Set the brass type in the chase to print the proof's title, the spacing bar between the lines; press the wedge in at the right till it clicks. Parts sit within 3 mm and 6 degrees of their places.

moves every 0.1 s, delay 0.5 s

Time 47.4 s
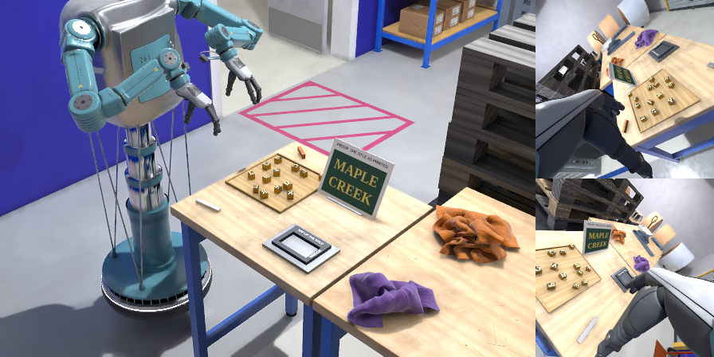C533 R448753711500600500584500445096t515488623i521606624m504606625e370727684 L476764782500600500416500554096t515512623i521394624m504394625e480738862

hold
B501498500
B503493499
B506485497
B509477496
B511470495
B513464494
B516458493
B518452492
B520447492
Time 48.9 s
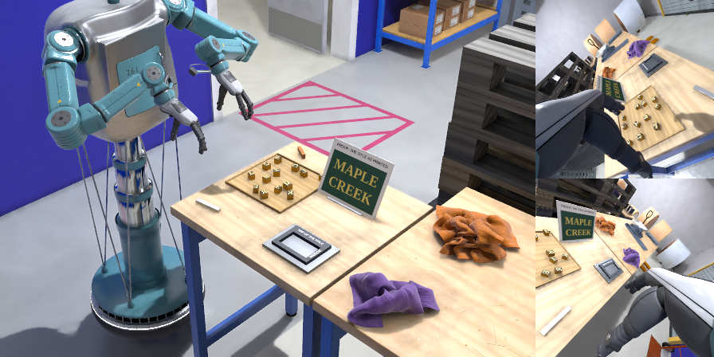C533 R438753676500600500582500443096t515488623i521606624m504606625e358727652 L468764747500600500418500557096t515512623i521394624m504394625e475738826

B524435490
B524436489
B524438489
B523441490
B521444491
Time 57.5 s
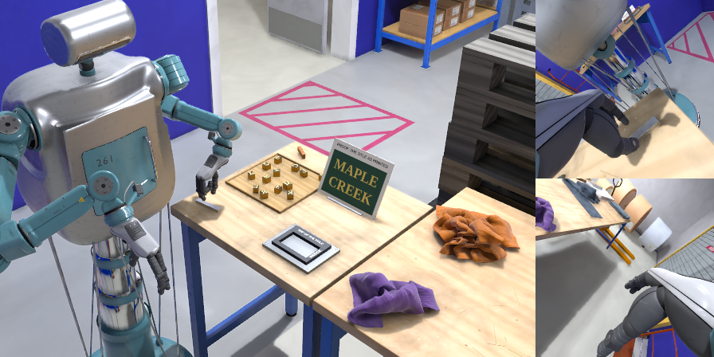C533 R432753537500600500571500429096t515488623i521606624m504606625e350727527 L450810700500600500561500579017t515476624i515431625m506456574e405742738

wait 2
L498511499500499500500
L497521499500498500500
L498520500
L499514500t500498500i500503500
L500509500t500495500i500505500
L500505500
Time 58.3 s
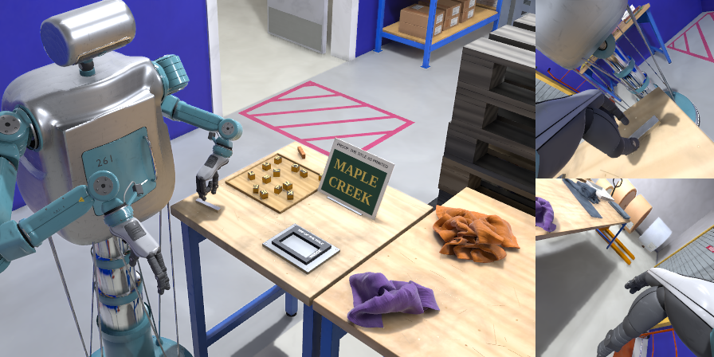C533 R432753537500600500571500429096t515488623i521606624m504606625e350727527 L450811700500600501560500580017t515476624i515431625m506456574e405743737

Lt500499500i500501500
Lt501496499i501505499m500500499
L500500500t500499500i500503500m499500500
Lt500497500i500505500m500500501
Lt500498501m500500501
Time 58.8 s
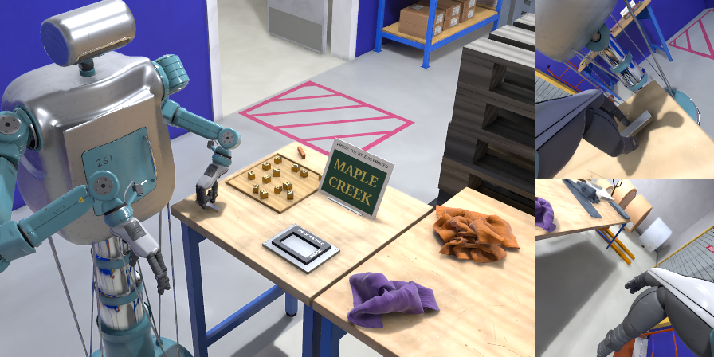C533 R432753537500600500571500429096t515488623i521606624m504606625e350727527 L450819700500600501559500581011t515472624i515435626m506456574e405745736

Lt500497500i500505500
Lt500496500i501505500
Lt500498499i500503499m500500499
Lt500493498i501507497m500500497
Lt501489497i502510496
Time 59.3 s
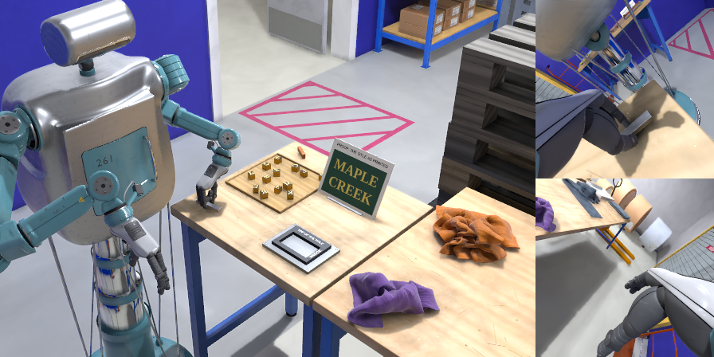C533 R432753537500600500571500429096t515488623i521606624m504606625e350727527 L450819700500600501559500581006t515469624i516440626m506456575e405745736

L500498500t501488496i502510496m500500497
L500486500i502510497m500500497
L501472499m500500497
L507462493500501500500t501489497i501511496m500500497
L516459487500502500500m500500497e514499506
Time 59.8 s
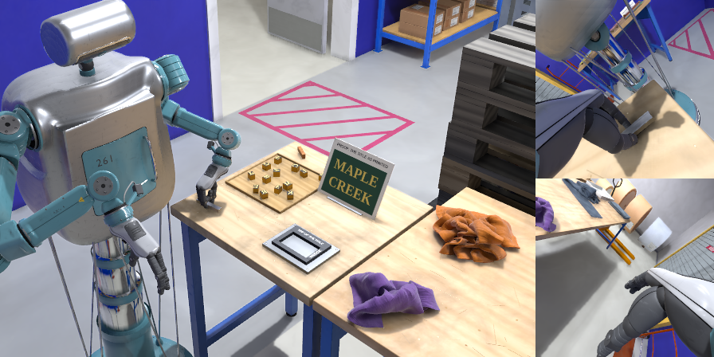C533 R432753537500600500571500429096t515488623i521606624m504606625e350727527 L450819700500600501559500581004t515468624i516442625m506456573e405745736

L529469478500502500500
L539482470499502500500m500500497
L544492466499502500500
L545497465500502500500m500500497
L544499465500502500500e557519482
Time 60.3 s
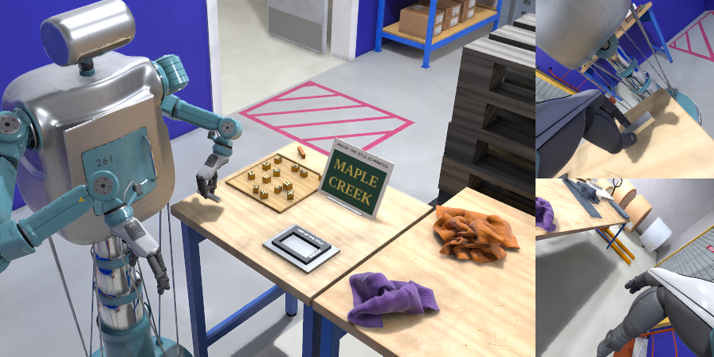C533 R432753537500600500571500429096t515488623i521606624m504606625e350727527 L453804697500600501561499580004t515468624i516442625m506456568e407742739

L544500465500503500500e555517477
L545500465m500499498
L545500465500502500500
L544500465499502499500
L544499465499502499500
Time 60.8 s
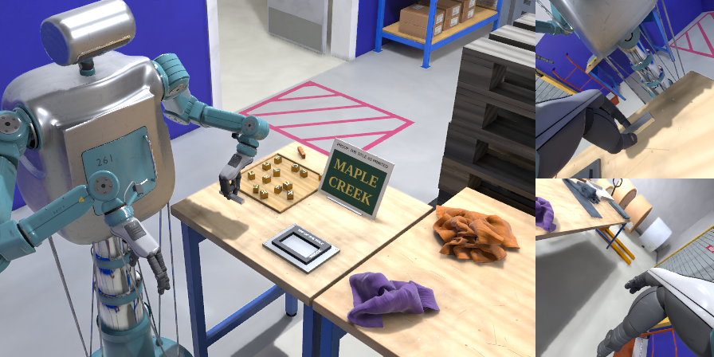C533 R432753537500600500571500429096t515488623i521606624m504606625e350727527 L475799680500600501564500577004t515468624i516442625m506456565e435752734

L544499465500502499500e542500461
L544500465500503499500e540498457
L544503465
L542507467499502499500
L531516476499502500500
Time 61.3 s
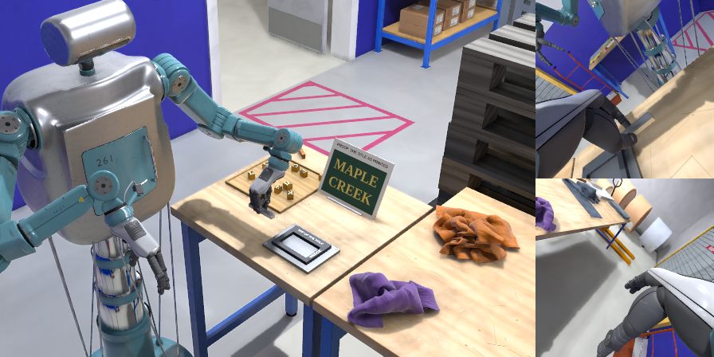C533 R432753537500600500571500429096t515488623i521606624m504606625e350727527 L498799661500600501567500574004t515468624i516442625m506455563e462756719

L518523486
L507517494500501499500
hold
L500501500
hold
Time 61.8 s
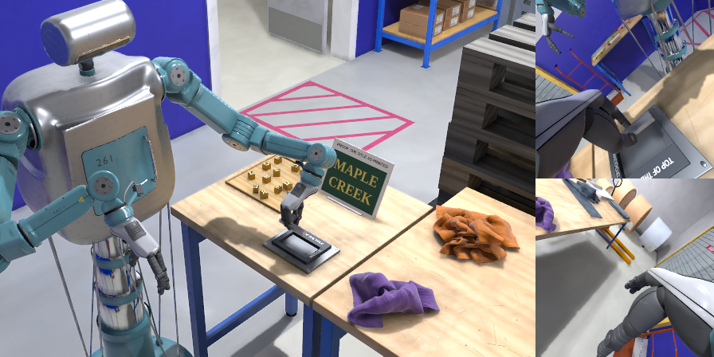C533 R433753537500600500571500429096t515488623i521606624m504606625e350727527 L519803644499600500570500571004t515468624i516442625m506455563e481753696

hold
L499510500
L499519499
L499519499501500500500
L500513500
L498507501
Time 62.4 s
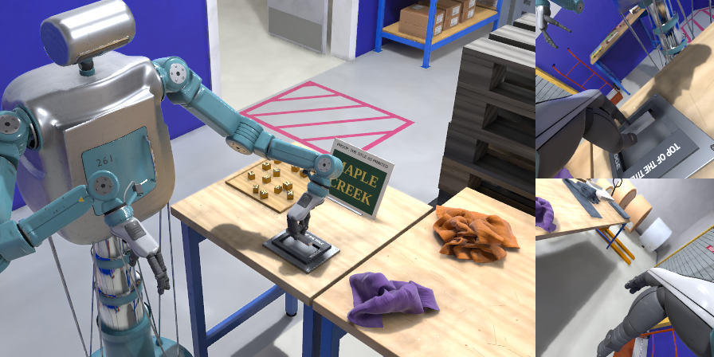C533 R432753537500600500571500429096t515488623i521606624m504606625e350727527 L521808643500600501571500571004t515468624i516442625m506455563e482752692

L497503502
L497501502t503488497
L498501502
hold
L500500501
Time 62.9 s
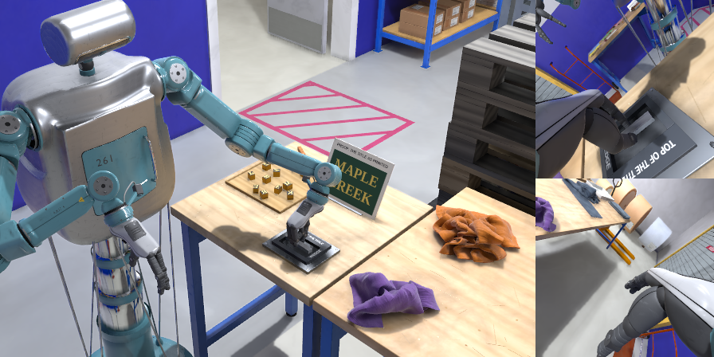C533 R432753537500600500571500429096t515488623i521606624m504606625e350727527 L521815643500600501571499571004t515468624i516442625m506455563e481753690

hold
hold
hold
Lt501494499i501506499
Lt500501500i500501500
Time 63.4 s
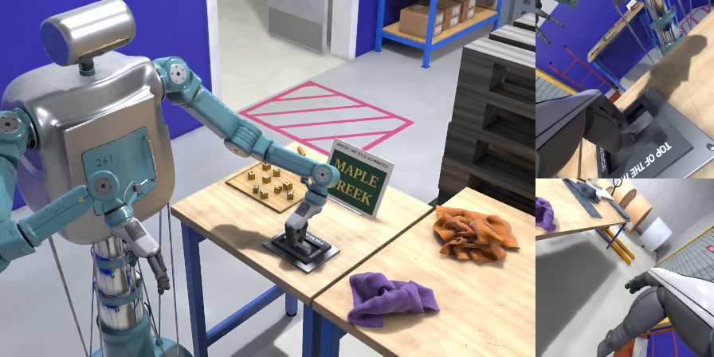C533 R433753537500600500571500429096t515488623i521606624m504606625e350727527 L520816643500600501571499571004t516468624i516442625m506455563e480754691

Li500499500
Lt500502500i500499500
Lt501502500i500498500
Lt501502500i500497500
Lt500503500
Lt500501500i500496500m500501504
Lt499501500
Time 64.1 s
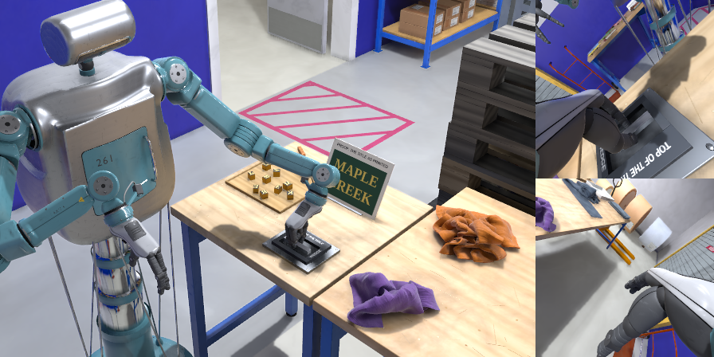C533 R432753537500600500571500429096t515488623i521606624m504606625e350727527 L520816644500600501571499571007t515469624i516440626m506455563e480754691

Lm500501508
Li499499500m500500505
Lm500500504
L500497500m500500502
L499491500m500500502
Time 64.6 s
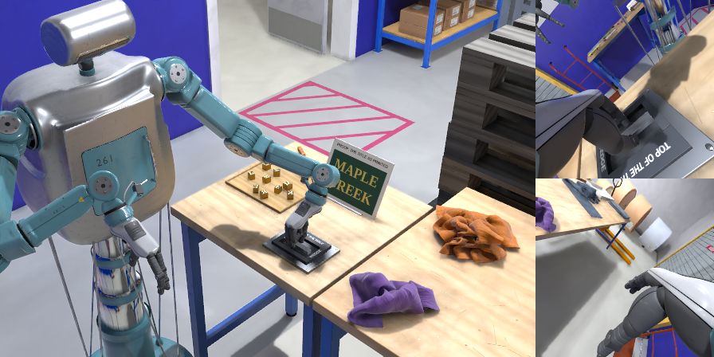C533 R432753537500600500571500429096t515488623i521606624m504606625e350727527 L520815644500600501571499571011t516472624i516436626m506456565e480754691

L499486500m500500502
L500482500m500500502
L499477503500499500500t500505500i500495500m500500502
L497472508500496500500t500506500i500494500
L492475519500493500500
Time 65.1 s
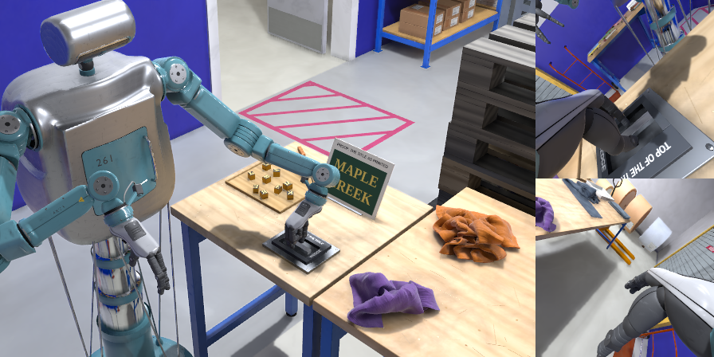C533 R432753537500600500571500429096t515488623i521606624m504606625e350727527 L520815644500600501571499571012t515472624i515435626m507456571e480754692

L486484534500491501500
L482492544499490501500
L480496547499490500500e468502542
L480499547500490500500e465501538
L480500547500489501500e464499535
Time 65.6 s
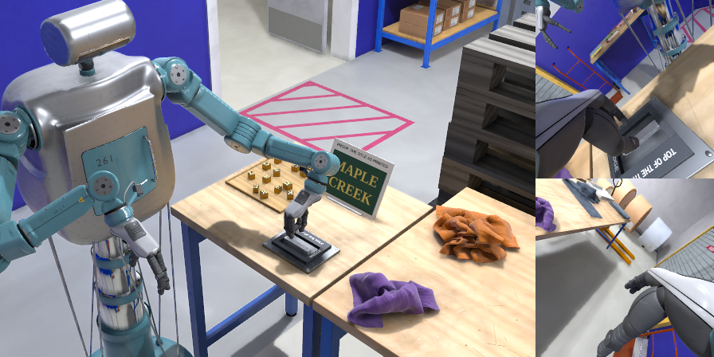C533 R433753537500600500571500429096t515488623i521606624m504606625e350727527 L519803646501600501568499573018t515477624i515430626m507456574e479753700

L480500547500489501500e463498532
L480501548501489500500e462497527
L480501548501490500500
L480500547500490500500
L480500547500490500500
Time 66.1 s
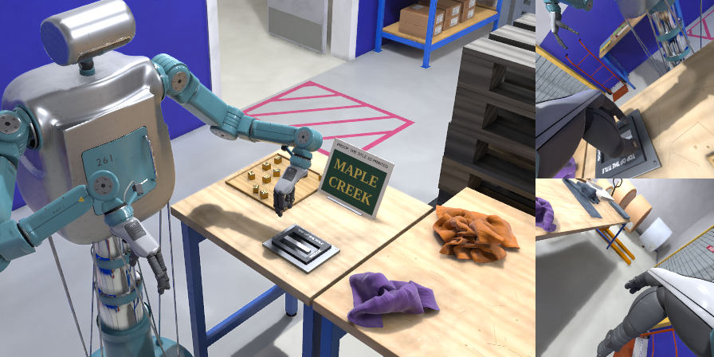C533 R432753537500600500571500429096t515488623i521606624m504606625e350727527 L509799669501600500553499585021t515478624i515429626m507456574e462753722

L480501547500489501500
L480502547500489501500
L481504547501490500500
L484510540501491500500
L489518526500492500500
